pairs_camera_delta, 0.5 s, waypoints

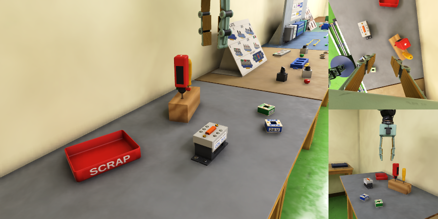R 155 -219 735, 7 91 41, -47 -33 82, 64. Base. Camera 393, -6 -91 -41

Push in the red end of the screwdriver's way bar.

position x=-83 y=-22 z=+35 rotation rx=-2.1 ry=-30.5 rz=-13.0
